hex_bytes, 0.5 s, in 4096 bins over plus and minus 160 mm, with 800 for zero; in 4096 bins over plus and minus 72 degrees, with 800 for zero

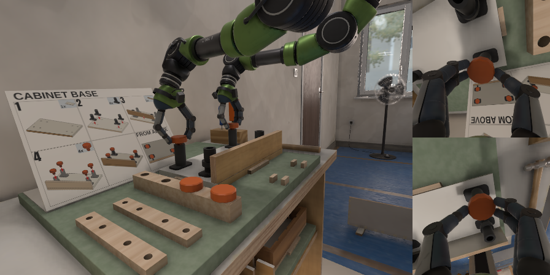R 94 117 896, 12 99 10, 73 -16 66, 41, tips 0 -29 145, 12 30 146, -12 29 147. L -90 117 671, 14 99 6, -88 15 -46, 41, tips 0 30 145, 12 -28 146, -12 -29 146. Base. Camera 1077, -1 18 98, 100 6 0

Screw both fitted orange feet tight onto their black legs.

80E80780380573FD2FC9D8008008008008008008008008007E87FB8047FD8BCD36C9E800800800800800800800800800800800800
